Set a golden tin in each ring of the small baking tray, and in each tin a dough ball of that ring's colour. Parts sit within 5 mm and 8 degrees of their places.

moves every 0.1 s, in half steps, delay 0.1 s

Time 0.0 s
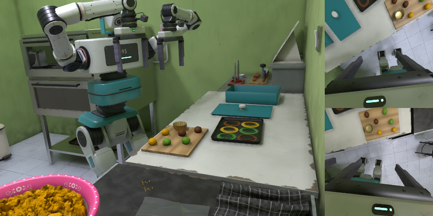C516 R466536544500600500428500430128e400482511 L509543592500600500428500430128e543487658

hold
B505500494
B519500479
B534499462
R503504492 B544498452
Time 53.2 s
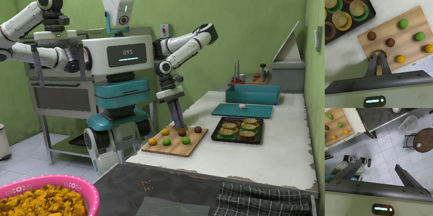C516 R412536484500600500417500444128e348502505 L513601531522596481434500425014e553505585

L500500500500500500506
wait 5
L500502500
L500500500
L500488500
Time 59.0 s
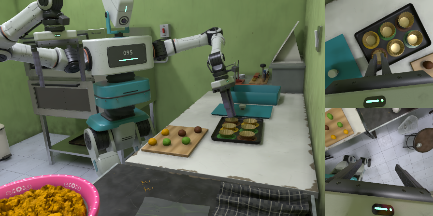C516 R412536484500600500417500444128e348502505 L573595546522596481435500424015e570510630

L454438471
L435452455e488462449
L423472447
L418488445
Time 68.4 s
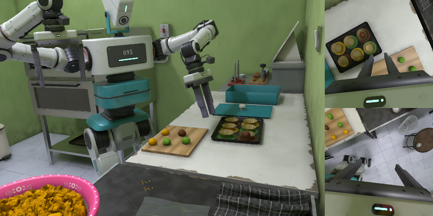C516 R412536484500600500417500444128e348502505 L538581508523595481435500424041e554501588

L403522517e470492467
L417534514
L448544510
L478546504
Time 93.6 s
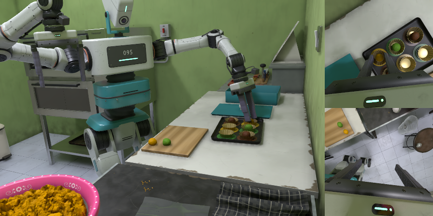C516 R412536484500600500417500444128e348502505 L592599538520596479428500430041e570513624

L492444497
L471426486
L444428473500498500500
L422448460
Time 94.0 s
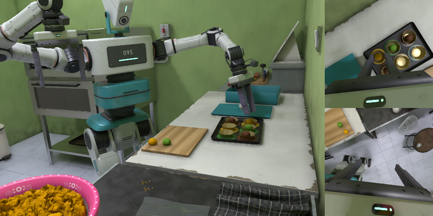C516 R412536484500600500417500444128e348502505 L590589537520596479428500430041e570509625

L408470453500498500500e486472449
L403488451501498502500e482472438
L400496449501496502500
L399502452
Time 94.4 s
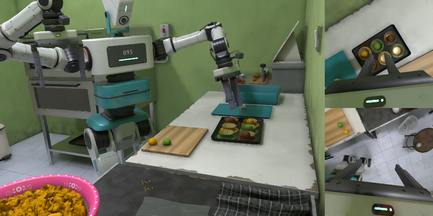C516 R412536484500600500417500444128e348502505 L571581527521596479429500429041e566503615

L399502452500498500500
L400500449500498500500
L400500449500496500500
L400500449e451488425
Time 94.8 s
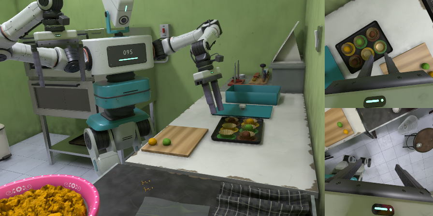C516 R412536484500600500417500444128e348502505 L549581517522596480431501427041e560500599

L400500449498498501500e445490427
L400498449498498501500e442496431
L401500451e438502430
L401504451501498502500e432506432
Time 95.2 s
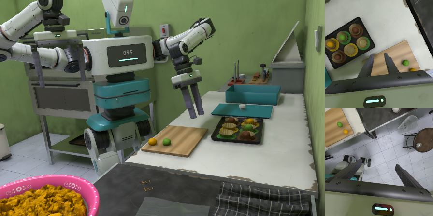C516 R412536484500600500417500444128e348502505 L527581506522596481433501426041e548499582

L401508451
L406520454498498501500
L419534459
L451544474
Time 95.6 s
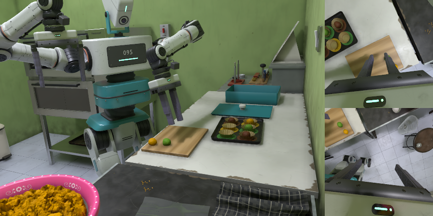C516 R412536484500600500417500444128e348502505 L505583496522596482434501425041e532501568

L480546488
L497530497
hold
L500500500
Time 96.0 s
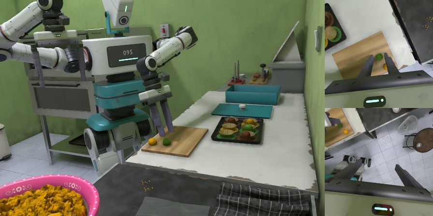C516 R412536484500600500417500444128e348502505 L498592492522596481435500424041e526507563

hold
L500502500
L500516500
L500532500
L500534500
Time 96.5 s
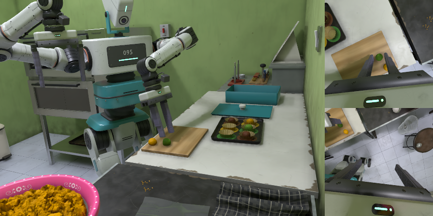C516 R412536484500600500417500444128e348502505 L498593492522596481434500425041e526508563

L500526500
hold
L498504501
L500500500
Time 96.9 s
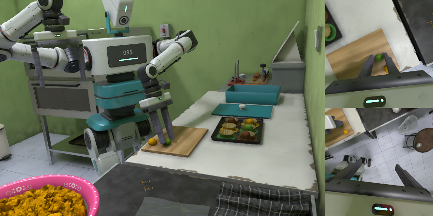C516 R412536484500600500417500444128e348502505 L498599492522596481434500425041e526511562

hold
L500500500500500500497
L500500500500500500496
hold
L500500500500500500497
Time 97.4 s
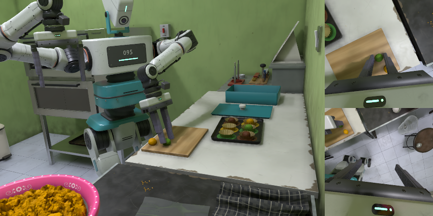C516 R412536484500600500417500444128e348502505 L498599492522596481434500425037e526511562

hold
L500500500500500500497
hold
L500500500500500500497
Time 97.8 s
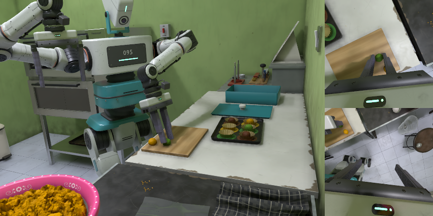C516 R412536484500600500417500444128e348502505 L498599492522596481434500425031e526511562

hold
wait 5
L500492500
L500478500
L500468500
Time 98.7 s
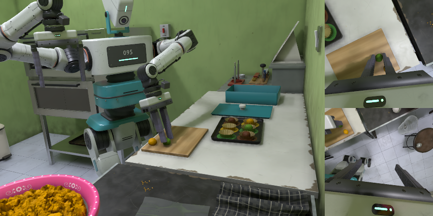C516 R412536484500600500417500444128e348502505 L498598492522596481434500425029e526510562

L501468502
L500476500
L500490500
hold
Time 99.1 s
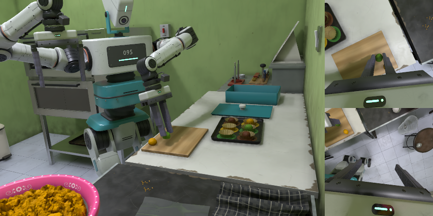C516 R412536484500600500417500444128e348502505 L498592492522596481434500425029e526507563

hold
L507476501
L517454504
L546452512
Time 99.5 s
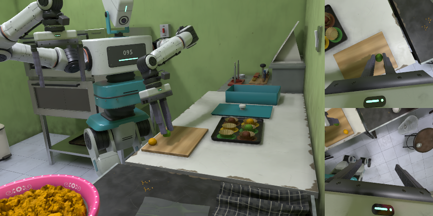C516 R412536483500600500417500444128e348502505 L499588492522596481434500425029e527506564

L575464520500502500500
L594476525
L599488527500504500500
L599496527502504499500e557492551
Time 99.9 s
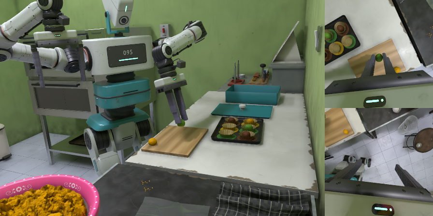C516 R412536484500600500417500444128e348502505 L516582497522596480433500425029e537501572

L599500527502504499500
L599500527500504500500
L599504527500504500500
L599512527500504500500
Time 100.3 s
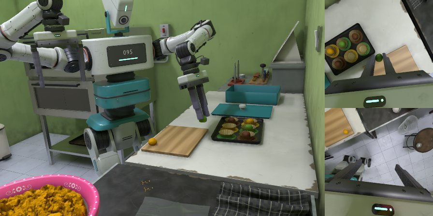C516 R412536484500600500417500444128e348502505 L538581502521596479431499428029e550501583

L594524525502504499500
L577538521502504499500
L558552516
L533556508
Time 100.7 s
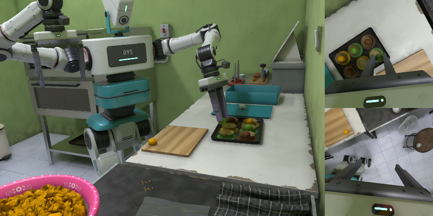C516 R412536484500600500417500444128e348502505 L556588508520596480429500430029e558505592

L514552503499500498500
L504540500
L500528500
L498514501
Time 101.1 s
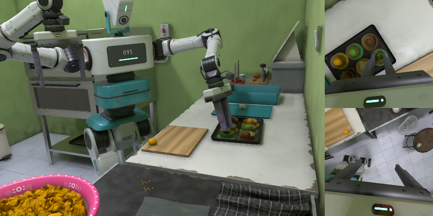C516 R412536484500600500417500444128e348502505 L559598508521596479428500430029e560511593

hold
L500500500
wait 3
L500500500500500500512
hold
hold
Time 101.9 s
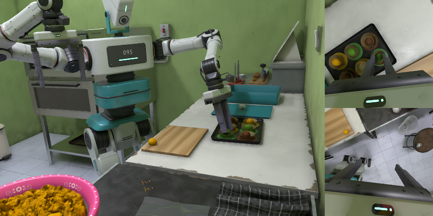C516 R412536484500600500417500444128e348502505 L559599508521596479428500430029e560512593

hold
hold
hold
hold
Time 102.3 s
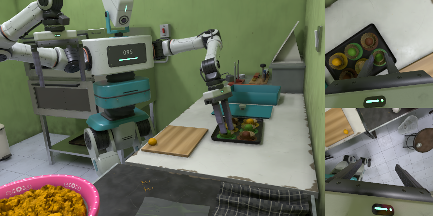C516 R412536484500600500417500444128e348502505 L559599508521596479428500430041e560512593

hold
L497474499e497480503
L493446499
L472428494500502500500
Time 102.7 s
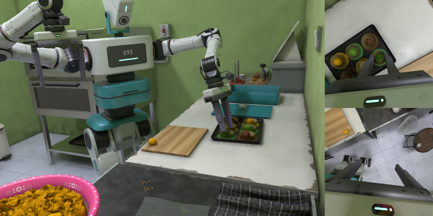C516 R412536484500600500417500444128e348502505 L559595508521596479428500430041e559511593

L447428491
L421446486500502500500
L404468480500504500500
L395486480
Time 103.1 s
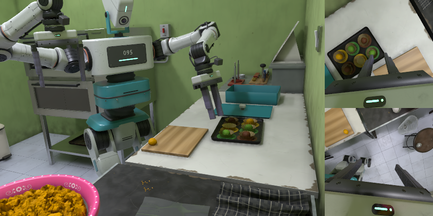C516 R412536484500600500417500444128e348502505 L546582506520595478427500431041e556503591

L393496480501504502500
L395500480501504502500e455488451
L395502480500504500500
L393500480500504500500
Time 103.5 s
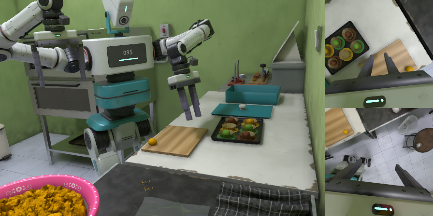C516 R412536484500600500417500444128e348502505 L523581501519596478425500433041e548500581

L393500480500504500500
L395504480500504500500
L397510481501504502500
L405522482499504503500
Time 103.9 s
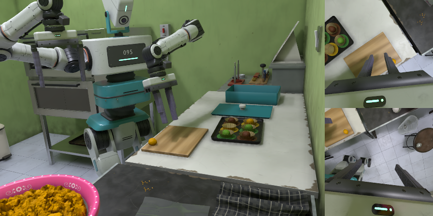C516 R412536484500600500417500444128e348502505 L499582497519596478423501436041e534500570

L416534484
L448542488
L479544496500502500500
L496528500
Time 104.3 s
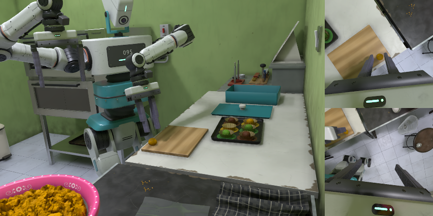C516 R412536484500600500417500444128e348502505 L484589494519596478423500437041e523504562

L500510500
hold
hold
L502518499
L502534499
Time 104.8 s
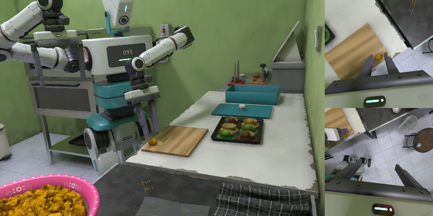C516 R412536484500600500417500444128e348502505 L484592495518596477422500437041e522506562

L500534500
L500524500
L500512500
hold
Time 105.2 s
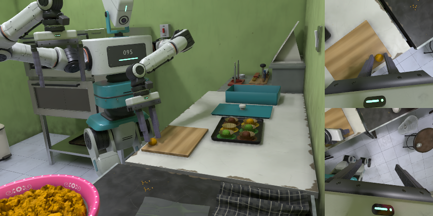C516 R412536484500600500417500444128e348502505 L484598494518596477422500437041e522510561

hold
L500500500500500500497
hold
hold
L500500500500500500497
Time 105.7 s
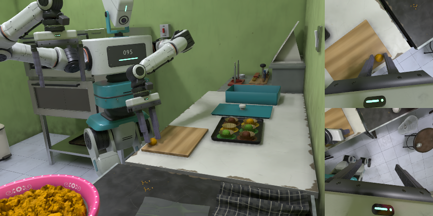C516 R412536484500600500417500444128e348502505 L484599494518596477422500437038e522510561

hold
L500500500500500500497
hold
L500500500500500500497
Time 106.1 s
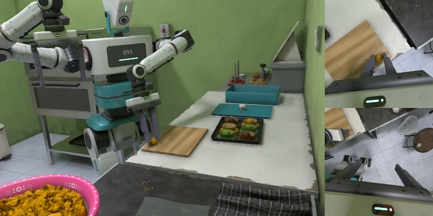C516 R412536484500600500417500444128e348502505 L484599494518596477422500437032e522510561

hold
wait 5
L500492500
L500478500
L500470500e498474505
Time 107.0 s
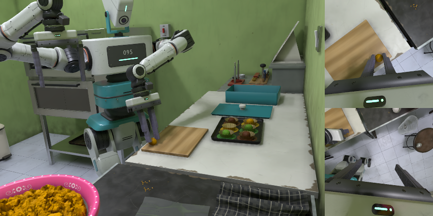C516 R412536484500600500417500444128e348502505 L484598494518596477422500437029e522510561

L500468500e498474505
L500476500e499486503
Le501494502
hold
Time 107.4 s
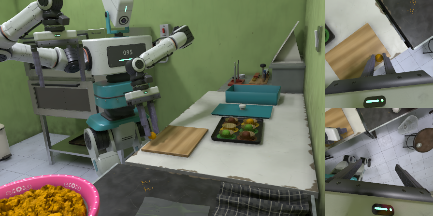C516 R412536484500600500417500444128e348502505 L484592494518596477422500437029e522505562

L500500500
hold
L503488501
L508466503
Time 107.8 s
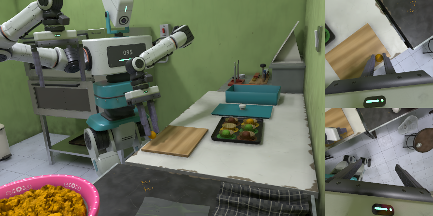C516 R412536484500600500417500444128e348502505 L485592494518596477422500437029e522505562

L530452512
L562456525
L585470535
L595484538
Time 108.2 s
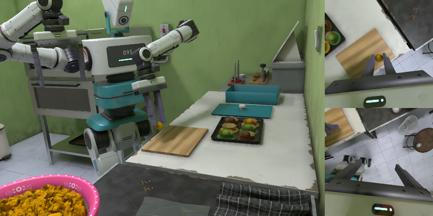C516 R412536484500600500417500444128e348502505 L494583498518596477422500437029e528500566

L597494539
L597498539
L600500540
L600500540
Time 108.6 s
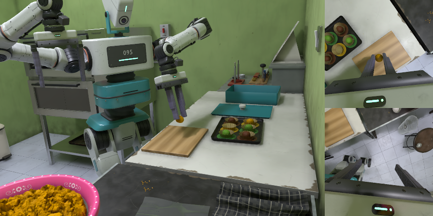C516 R412536484500600500417500444128e348502505 L515581506518596477422499437029e545498579

L597500539
L597500539
L597502539e539502566
L597502539
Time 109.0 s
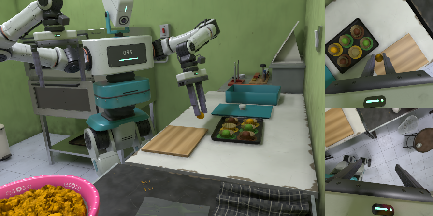C516 R412536484500600500417500444128e348502505 L537581515518596477422499437029e557500594

L595504539
L595514539
L585530535
L569546528
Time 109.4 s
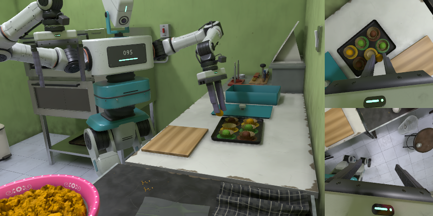C516 R412536484500600500417500444128e348502505 L557584523518596477422499437029e564502608

L549554519
L525556509
L508550503e501514493
L502536499
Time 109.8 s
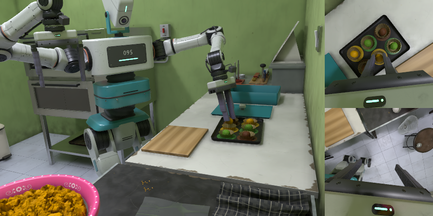C516 R412536484500600500417500444128e348502505 L566595527518596477422500437029e567509613

L499520498
hold
L500502500
hold
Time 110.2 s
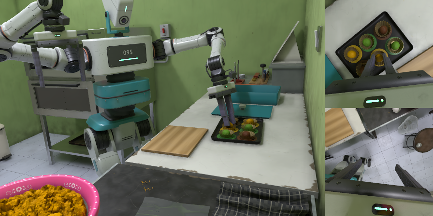C516 R412536484500600500417500444128e348502505 L566599527518596477422500437029e567510612

hold
L500500500500500500512
hold
hold
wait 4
